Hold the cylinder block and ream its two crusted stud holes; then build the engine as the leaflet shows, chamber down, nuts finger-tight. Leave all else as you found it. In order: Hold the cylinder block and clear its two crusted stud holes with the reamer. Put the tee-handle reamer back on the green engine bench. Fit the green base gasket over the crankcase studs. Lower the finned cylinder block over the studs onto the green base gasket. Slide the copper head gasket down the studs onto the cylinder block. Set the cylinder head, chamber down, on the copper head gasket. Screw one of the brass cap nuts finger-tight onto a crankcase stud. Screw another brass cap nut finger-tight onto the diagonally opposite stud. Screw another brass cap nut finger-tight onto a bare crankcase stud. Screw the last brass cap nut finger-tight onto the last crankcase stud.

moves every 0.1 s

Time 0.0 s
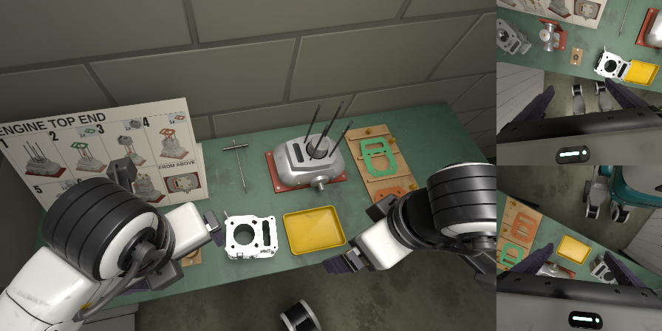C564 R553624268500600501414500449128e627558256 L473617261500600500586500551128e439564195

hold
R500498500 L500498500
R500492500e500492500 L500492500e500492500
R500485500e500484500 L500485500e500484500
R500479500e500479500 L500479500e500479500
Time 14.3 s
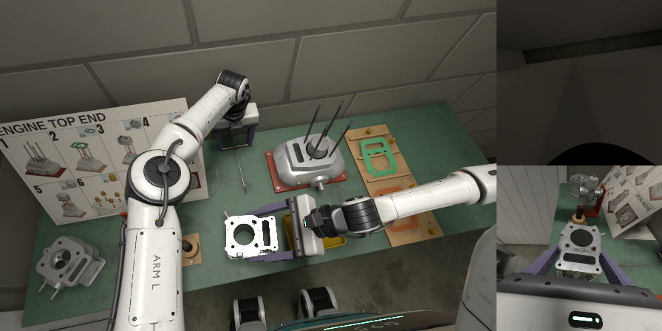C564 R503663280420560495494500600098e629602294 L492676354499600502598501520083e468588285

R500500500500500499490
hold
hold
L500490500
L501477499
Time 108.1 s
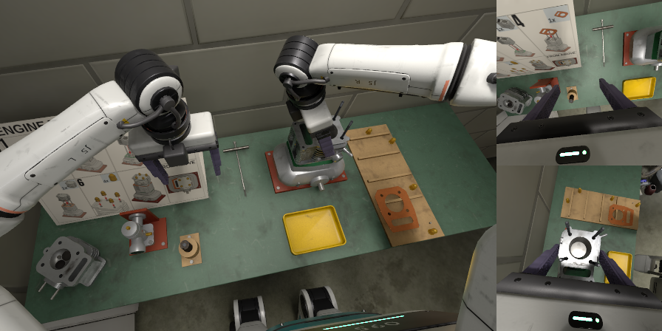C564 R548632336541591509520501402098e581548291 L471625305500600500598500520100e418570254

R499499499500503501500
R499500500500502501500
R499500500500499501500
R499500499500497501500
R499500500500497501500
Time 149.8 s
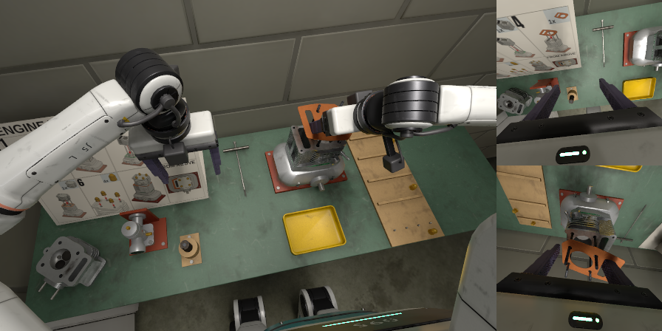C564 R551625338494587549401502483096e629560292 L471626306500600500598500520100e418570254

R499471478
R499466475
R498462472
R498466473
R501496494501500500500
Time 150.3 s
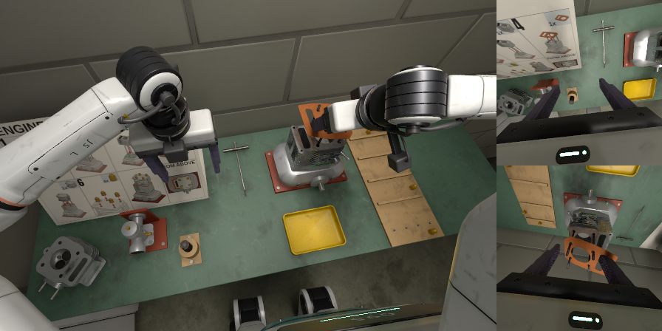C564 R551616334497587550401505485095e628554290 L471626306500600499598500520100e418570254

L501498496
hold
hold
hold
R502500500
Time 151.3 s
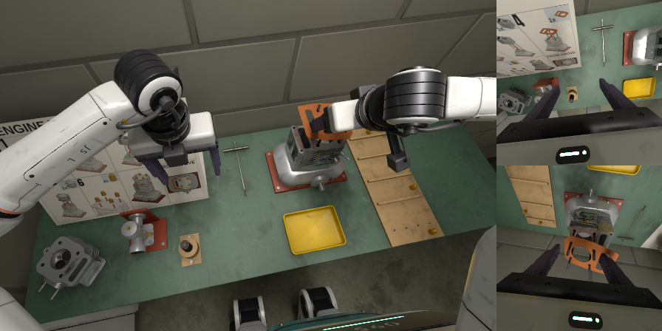C564 R551619336499587549401507485095e626556292 L471625305500600500598500520100e418570254

R500496501
R500494500
R500494499
R500494499
R500495499
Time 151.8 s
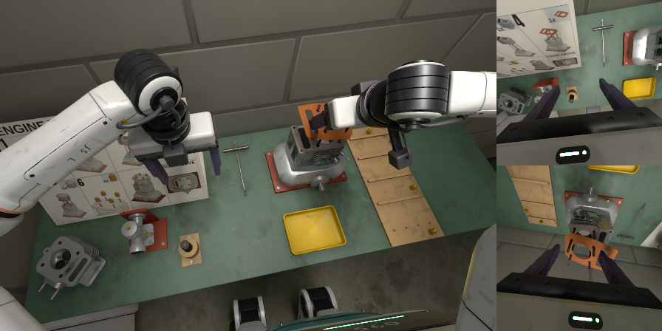C564 R551616336499587549401507486095e626555292 L471625305500600500598500520100e418570254

R500495499
R500495498
R501495498
R500496498
R500496498
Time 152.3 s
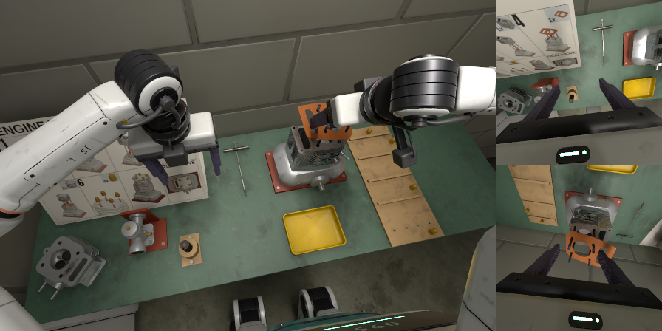C564 R551614335499587550401507486095e626554291 L471625305500600500598500520100e418570254

R500495497
R500495497
R500495498
R500496498
R500496498
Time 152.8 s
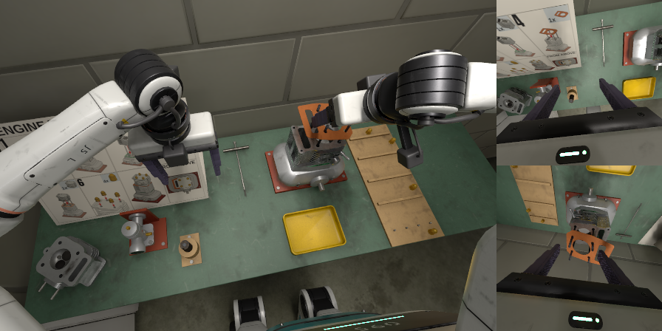C564 R551611334499587550401507486095e626553290 L471625305500600500598500520100e418570254

R500496497
R500496497
hold
hold
R500499503493499500467
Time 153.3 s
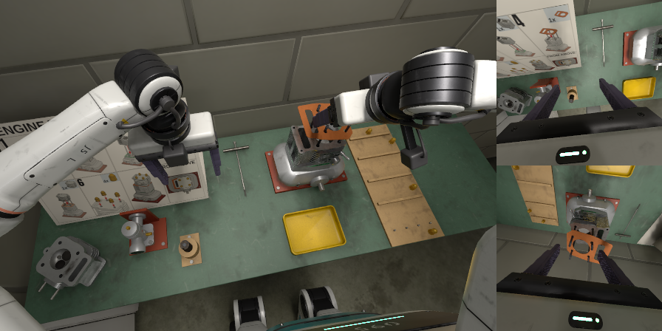C564 R551610333499587550401507486095e626552290 L471625305500600500598500520100e418570254

R499498505486499500500
R498499506483499499500
R497500506483499499500
R497500506483499499500
R498501505483499499500
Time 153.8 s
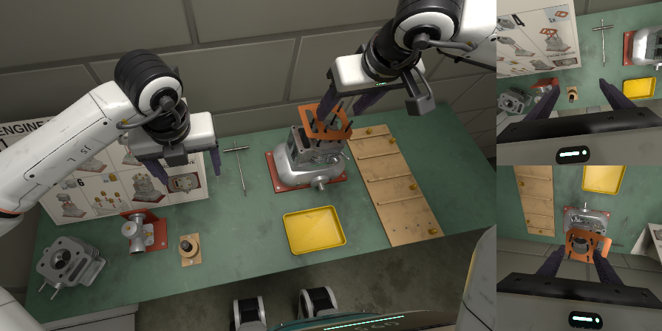C564 R550609336499598521402503483062e620555294 L471625305500600500598500520100e418570254

R499502505484498499500
R499502505485499499500
R499501504491500500500
R499501501497500500500
hold
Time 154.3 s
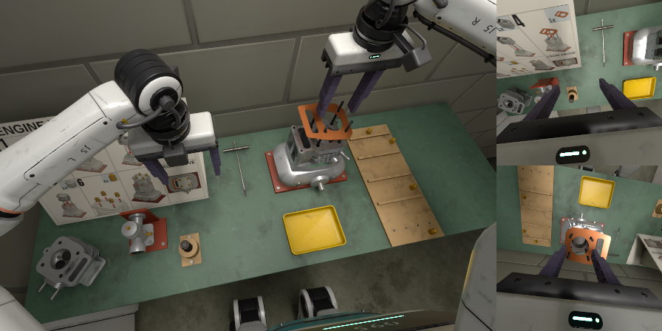C564 R550610338499600500402499481062e611557297 L471625305500600500598500520100e418570254

hold
hold
R500502501
R500504500
R500506500
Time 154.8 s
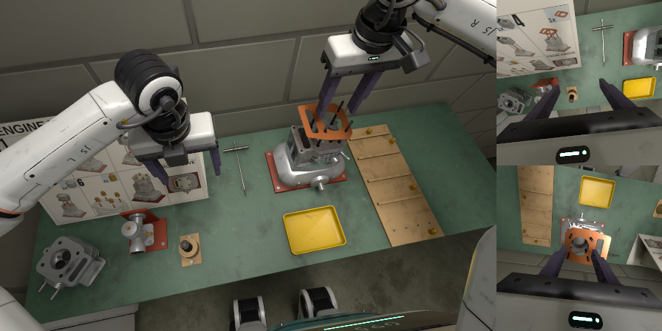C564 R550611338500600500402500481062e611558297 L471625305500600500598500520100e418570254

R500506500
R500506500
R501505500
R501505500
R500505500
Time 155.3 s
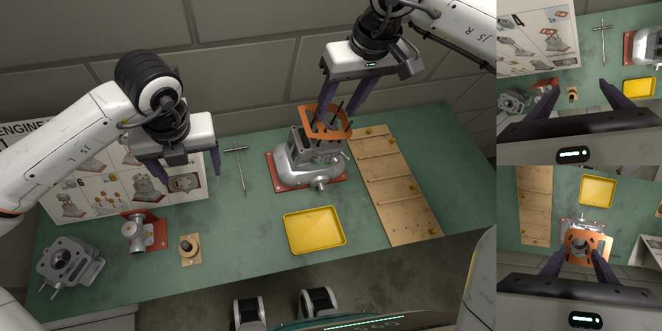C564 R550614338500600500402500481062e612559297 L471625305500600500598500520100e418570254

R500506500
R500506501
R500507501
R501508500
R501508500e499499500
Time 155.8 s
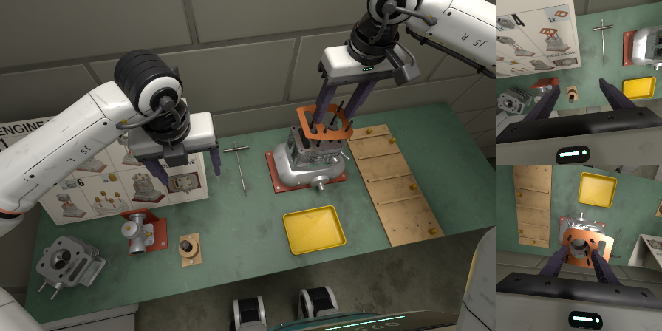C564 R549616338499600500402499481062e613560297 L471625305500600500598500520100e418570254

R501508500
R501507500
R501508500
R502509500
R502511500
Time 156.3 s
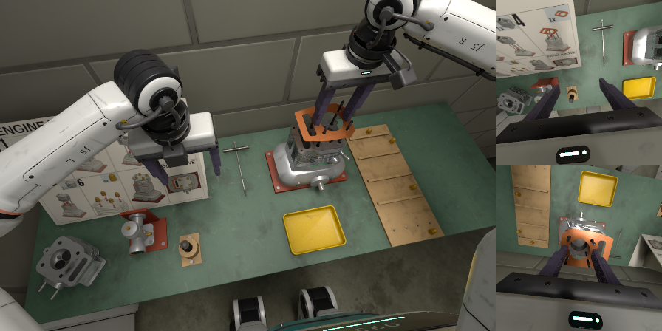C564 R549618338499600501402499481062e613560297 L471625305500600500598500520100e418570254

R502512500
R501513500
R501513500
R501512500
R501512500
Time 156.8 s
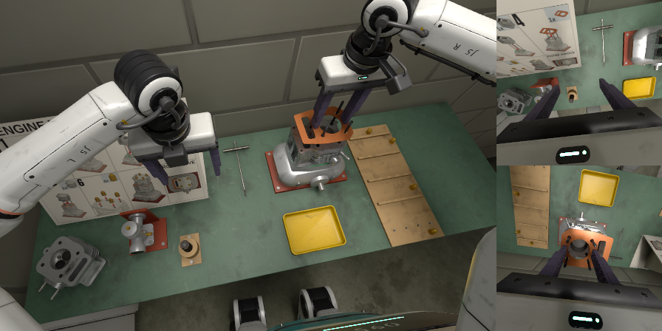C564 R549621338499600500402499481062e613562298 L471625305500600500598500520100e418570254

R501513500
R501513500
R501513500
R501512500
R502512500
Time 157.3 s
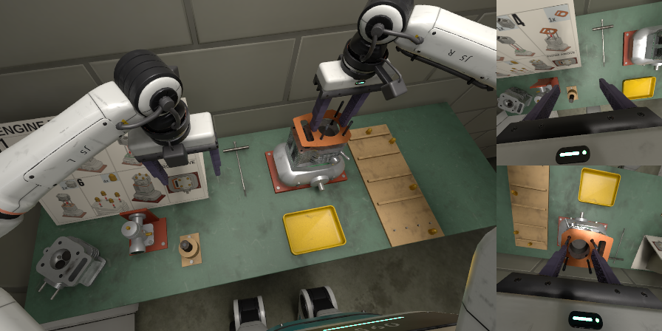C564 R549624338499600500402499481062e613563298 L471625305500600500598500520100e418570254

R502513500500499499500
R501513500
R501513500
R501513500
R501513500
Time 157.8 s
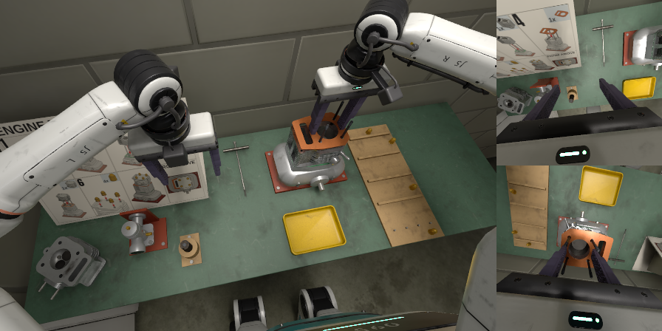C564 R549627338499600501402500480062e614564298 L471625305500600500598500520100e418570254

R502513500
R502513500
R502512500
R501512500
R501513500
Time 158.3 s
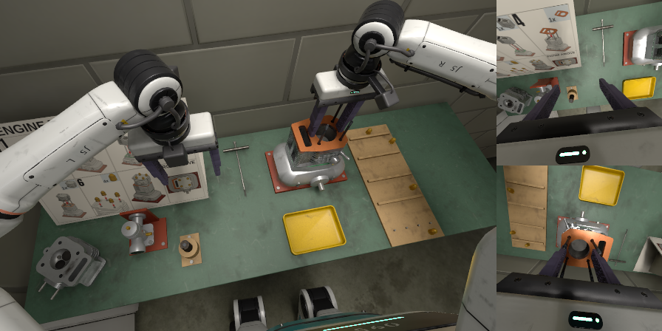C564 R549630338499600501402500480062e614566299 L471625305500600500598500520100e418570254

R502514500
R502513500
hold
hold
R501498500499500500540 L488501495500496500518
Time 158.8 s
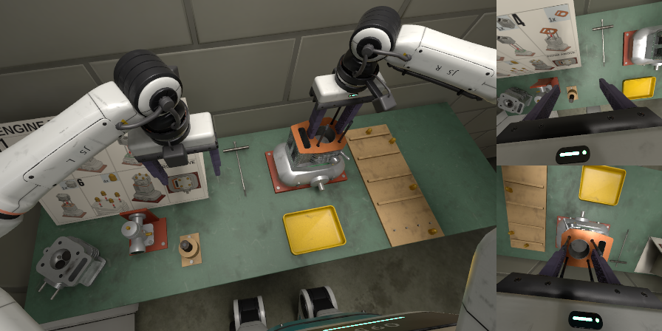C564 R549631338499600501402500480062e614566299 L471625305500600500598500520100e418570254

R500486500499500502540 L475501488500492500500
R497467500498501509540 L462500480500489500500
R496454498497501515540 L455500475500486500500
R496451499497501517528 L453502475500485500500
R495451499496501517500 L453503475499485500500
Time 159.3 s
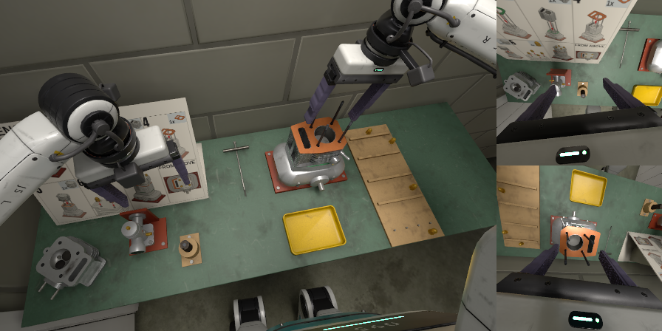C564 R548614338481598497404481481102e621563296 L451626295500600501591499541118e407574235

R494451499496500517500e513491493 L453505475499486500500
R494450499496500517500 L453505475500486500500
R495450498496501517500 L452506474500485501500
R495450497497501517500 L452507475499485501500
R494451493497501518500 L454509476499485501500
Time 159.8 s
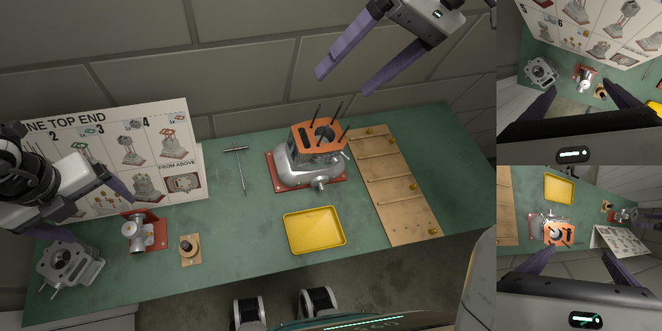C564 R545587337451587492415450485118e626560293 L425629282500600500577499564118e402580212

R493452487496501518500 L454511476500485501500
R492456479496501517500 L454515476500486500500
R490461472497500517500e522503491 L456519476500486500500
R488471464497500517500e529509488 L459526478499485501500
R488480457496501518500e533516486 L465531481500485501500e505507480
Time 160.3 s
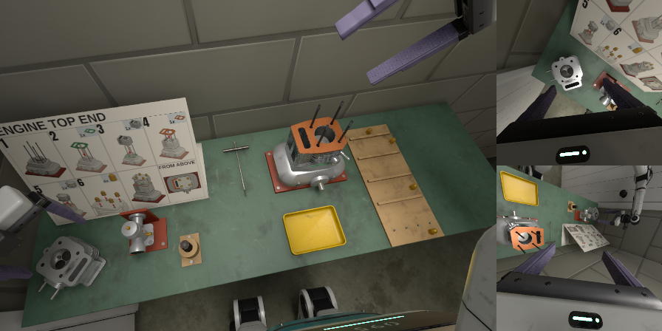C564 R540564324425565488436424489118e637561289 L401638269501600500556500583118e403584195

R488492455496501518500 L476533487500488501500e504506486
R489501455497500518500 L487528494500491501500e502503493
R490513458497500517500 L495517498500495500500
R491524464496500517500 L498506499
R492533472496500518500
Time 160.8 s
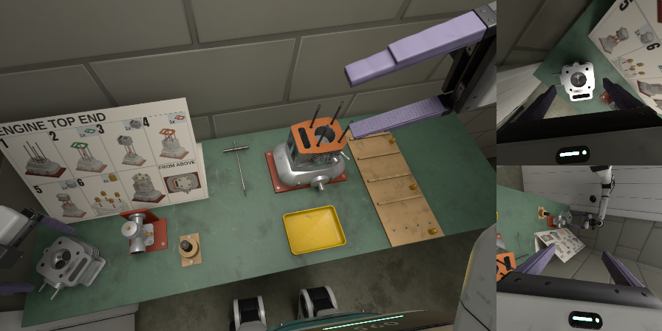C564 R534567301408537487463407494118e655576278 L393650266501600500543500590118e404585191

R494539480497500518500 L500500501500500501500
R496542487497500517500
R498541492497500517500
R499536496497500514500
R499529498498501511500
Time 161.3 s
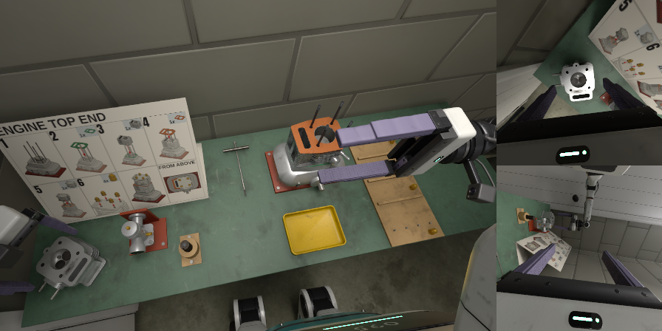C564 R532588294401505487495400499118e663598267 L393650266500600500543500590118e404585191

R499516499
R500506499500500501500
R500501500
hold
hold
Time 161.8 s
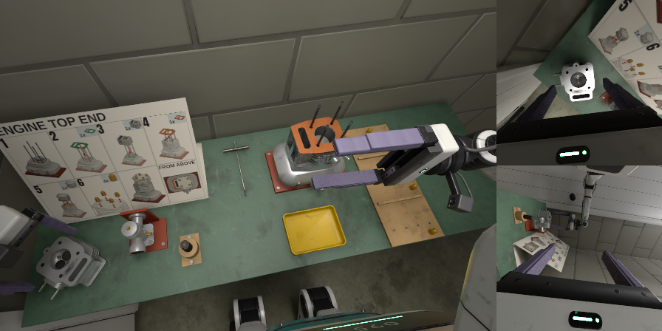C564 R532592294401500487500400500118e663602265 L393650266500600500543500590118e404585191

hold
L501509499
L502518498
L501524497
L501525499
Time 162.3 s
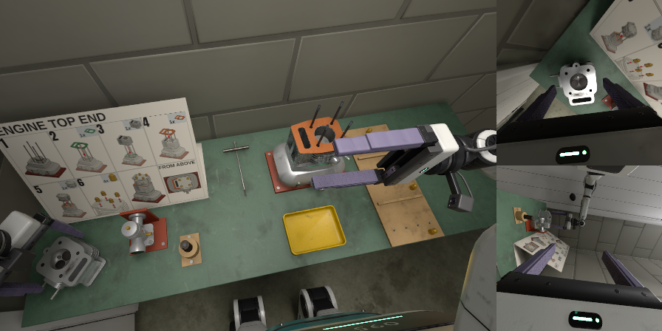C564 R532592294401501487500400500118e663602265 L394658265500600500543500590118e404585191

L500520500
L500514500
L500507500
L500502500
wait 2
L500500500500500499460
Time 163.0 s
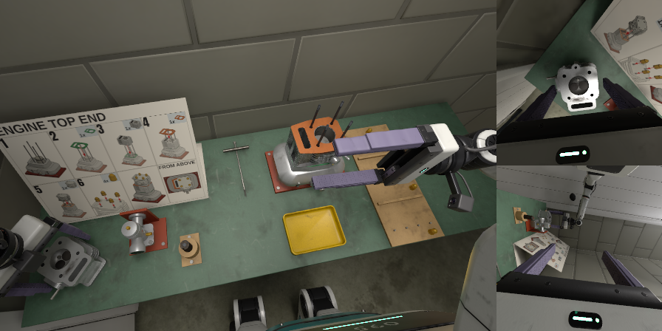C564 R532592294401501487500400500118e663602265 L394663265500600500544500590118e404585191

L499501500500499499460
L499501500500499500460
hold
L500500500500501500460
L500500500500500500490
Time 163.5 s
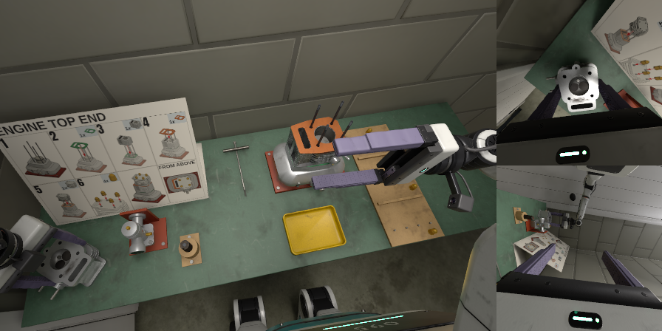C564 R532592294401500487500400500118e663602265 L394663265501600500543500590087e404585192

L500500500500500500490
L500500500500500500490
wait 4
R494502494499500504500e495515499 L500489500
R487505488499499508500e491530498 L500476500501501500500
R482508482499499511500e484543496 L501459503506504498500e503504490
R479509479498500513500e478552491 L502445504510508495500e504506485
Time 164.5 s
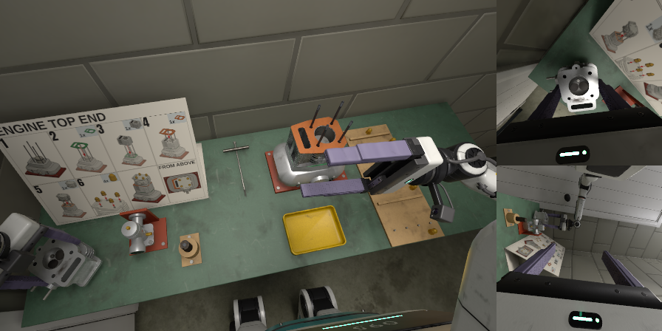C564 R526594290401490486510400501118e659613264 L394655265502600503545497589087e404586189

R477510477498500515500e471560484 L502440504512511494500e504505487
R478510478498500514500e464564475 L503441503512511493500e502503493
R482509482498500512500e463557470 L503443503511511493500e501503498
R486506486498500509500e467542471 L505443503512511492500
R493504492499500505500e481522483 L513445504512511492500
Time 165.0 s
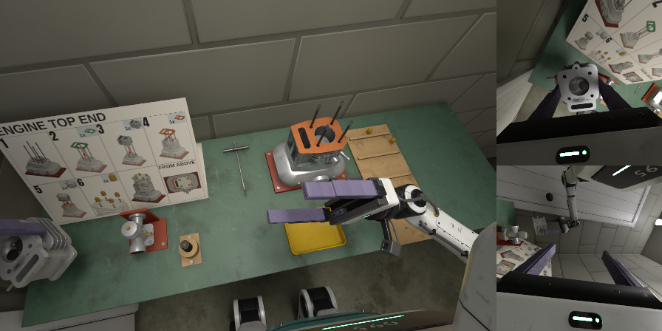C564 R515598280407467487533406504118e640643252 L395624267519596522560471575087e405587186

Re494507494 L523448505511511491500
L535456506510511491500
R501500499 L545464506510511490500
L551471506510511489500
L553475506509511489500
